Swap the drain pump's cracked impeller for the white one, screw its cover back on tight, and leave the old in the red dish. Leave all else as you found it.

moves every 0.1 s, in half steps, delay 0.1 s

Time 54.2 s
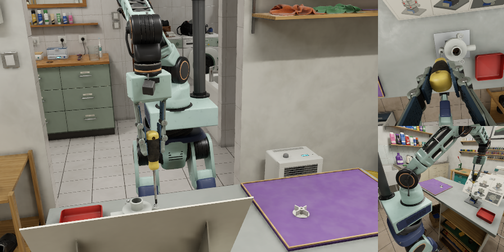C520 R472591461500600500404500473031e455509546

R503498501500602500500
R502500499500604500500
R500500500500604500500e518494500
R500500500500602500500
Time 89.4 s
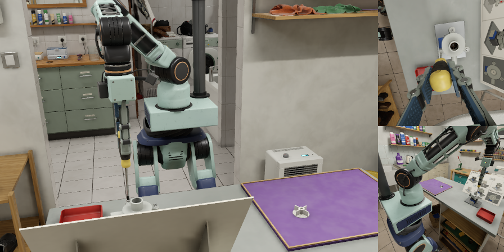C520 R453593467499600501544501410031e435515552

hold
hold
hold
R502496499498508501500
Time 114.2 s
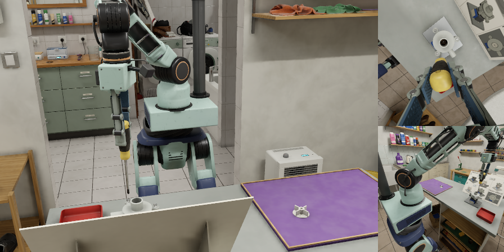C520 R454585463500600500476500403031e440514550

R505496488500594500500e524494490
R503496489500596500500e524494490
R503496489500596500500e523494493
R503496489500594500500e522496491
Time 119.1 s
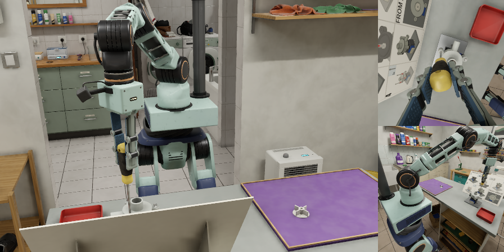C520 R458593446500600500424500564031e457523533

R502508499500394500500e484508499
R501508497500394500500
R499506498499394498500
R499506498499394498500
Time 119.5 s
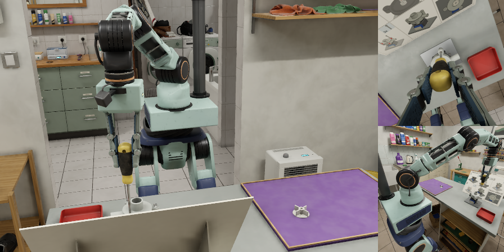C520 R458593446499600500400499490031e454525533

R501506497499394498500
R501506497499394498500
R501506497499394498500e480512501
R502506499499394498500
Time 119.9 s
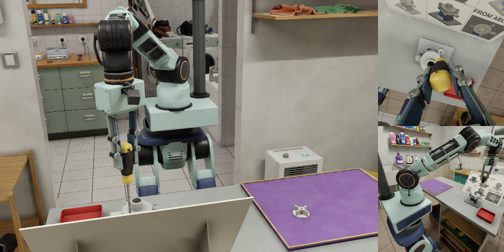C520 R458593446499600500437500422031e452526533

R501506497499394498500
R501506497499396498500
R501506497499396498500
R502506499499394498500e482512500
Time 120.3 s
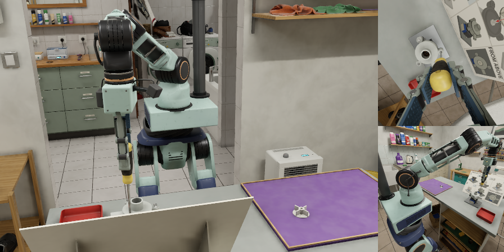C520 R458593446499600500511500401031e450528533

R502506499499400498500
R499506498499438498500
R499506498499478498500
hold
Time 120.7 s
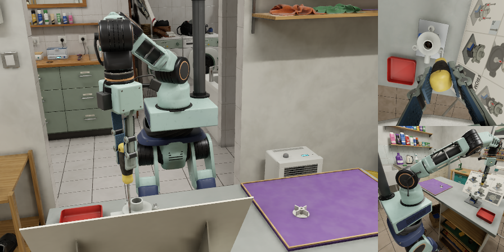C520 R458593446499600500563500422031e447530533

hold
R502498499499508498500
R502492499499524498500
R502490499499556498500
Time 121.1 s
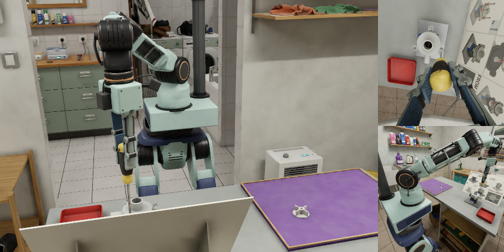C520 R458593446500600500559500420031e447530533

R500494500500588500500
R500498500500602500500
R502500499500602500500e506494499
R500500500500602500500
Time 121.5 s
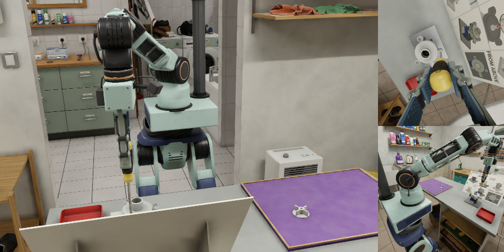C520 R458592446500600499499499400031e449527533

R500500500500602500500
R501498502502602499500
R500498500500604500500
R499500498500602500500
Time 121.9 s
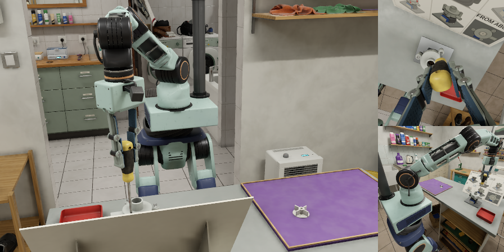C520 R458591446500600500429500430031e452526533

R500500500500602500500e506496499
R500498500500602500500
R498500501500604500500
R500500500500602500500
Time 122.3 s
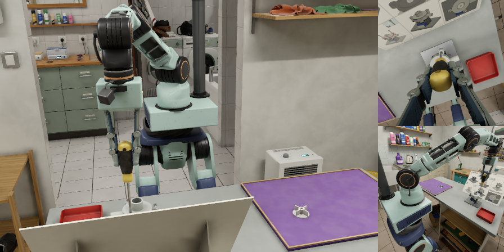C520 R458592446500600500400500500031e454524533

R500500500500604500500
R500500500500602500500
R498498501500604500500e507496501
R500498500500604500500
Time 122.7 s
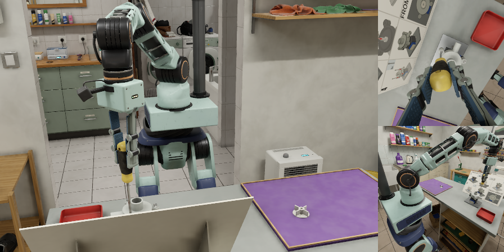C520 R458592446500600500429500571031e457523533

R500500500500604500500
R500500500500602500500
R500500500500602500500
R498500501501602502500
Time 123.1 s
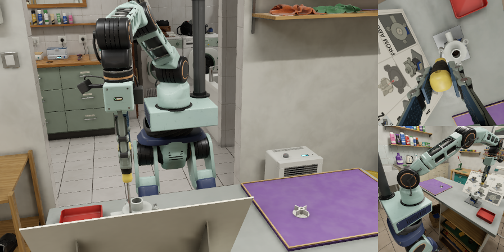C520 R458592446501600500499500600031e459522533

R500498500501604502500e510496502
R500498500498604501500
R498500501500596500500
R501506502500560500500
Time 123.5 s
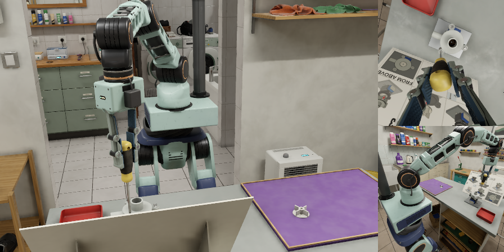C520 R458591446500600500570500571031e462520534

R502514499500514500500
R500510500500458500500
R500506500500416500500
R500506500500398500500
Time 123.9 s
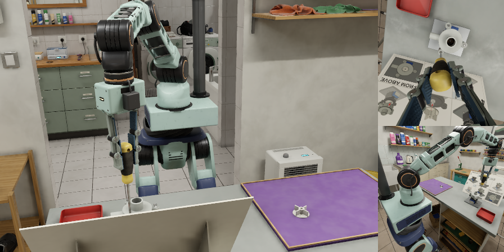C520 R458593446500600500566500575031e463520533

R497506499500394500500
R497506499502392499500e479512499
R499506498500392500500
R499506498500392500500
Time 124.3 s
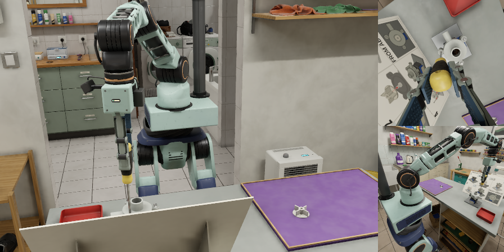C520 R458593446500600500493500600031e460522533

R499506498499394498500
R499504498499392498500
R499504498500392500500
R501504497500392500500e479512499
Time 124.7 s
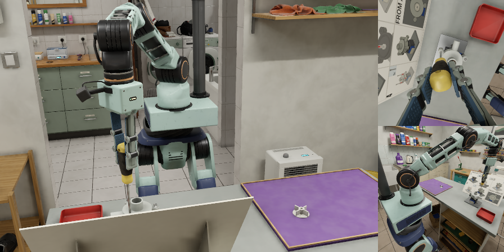C520 R458593446500600500424500565031e457523533

R499504498499394498500
R497504499499394498500
R500504500499392498500
R502504499500392500500
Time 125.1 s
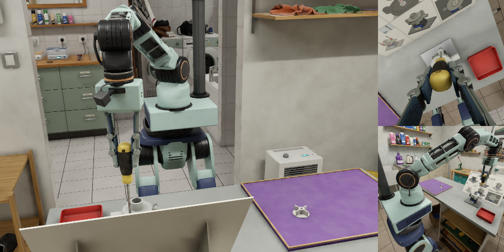C520 R458593446500600500400500491031e454525533

R501504497499392498500
R499504498499392498500
R499504498499394498500e481512498
R501504497499392498500
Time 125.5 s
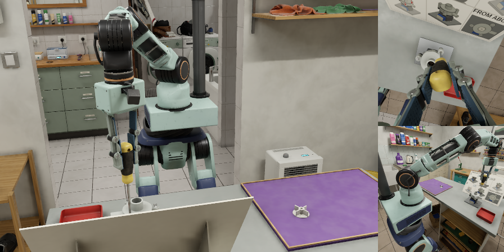C520 R458593446499600500437500423031e452526533

R501504497499392498500
R502504499499392498500
R502504499499394498500
R499504498499394498500e483514497
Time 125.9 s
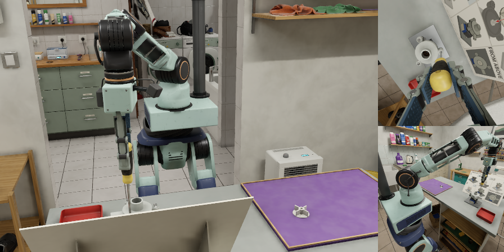C520 R458593446499600500511500401031e449528533

R499504498499400498500
R499504498499436498500
hold
hold
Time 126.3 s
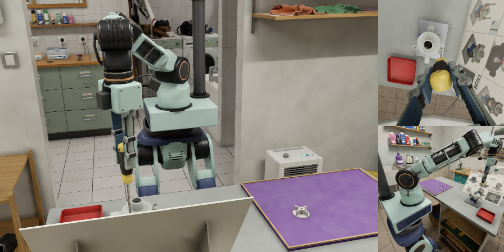C520 R458593446500600500563500422031e447530533

hold
R502496499500508500500
R502490499500524500500
R502490499500556500500
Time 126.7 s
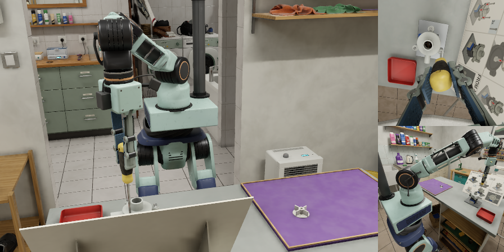C520 R458592446500600500559500419031e447530533

R501496502500586500500
R500500500500600500500
R500498500500602500500e504492503
R500498500500602500500
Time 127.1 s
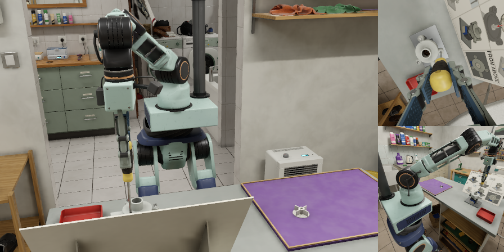C520 R458591446500600500499500400031e450528533

R498500501500602500500
R500500500500604500500
R502500499500604500500
R500500500500604500500e507496501
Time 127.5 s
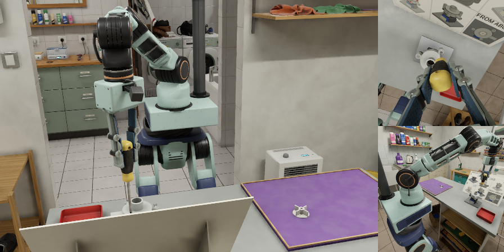C520 R458591446500600500429500430031e451526533

R500500500500602500500
R500498500500602500500
R500498500500604500500
R500500500500604500500
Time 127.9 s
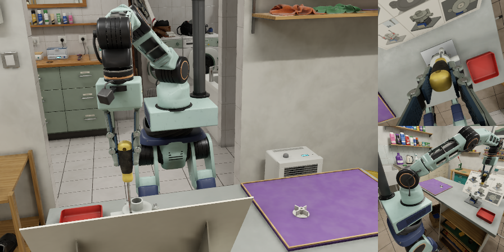C520 R458591446500600500400500501031e454525533

R500500500500602500500
R500500500501602502500e509496500
R500498500501602502500
R500500500500602500500
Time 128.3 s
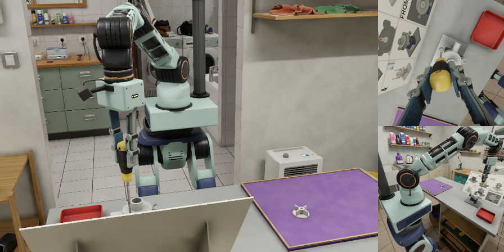C520 R458591446500600501430500571031e456523533

R500500500498602501500
R498498501498602501500
R500498500500602500500
R500500500500604500500e508500498
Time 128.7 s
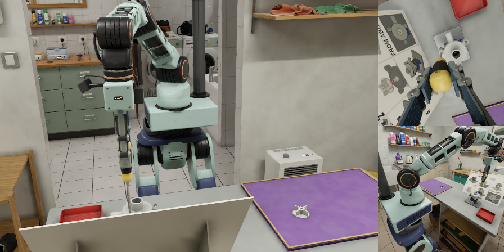C520 R458591446500600500500500600031e459521534

R500500500500602500500
R498498501500602500500
R500500500500596500500
R500506500500560500500
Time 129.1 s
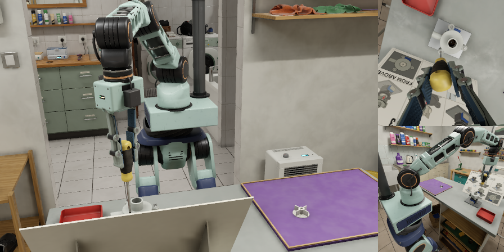C520 R458591446500600500570500571031e462521533

R500512500500514500500
R500508500500460500500
R500504500500416500500
R500504500500398500500
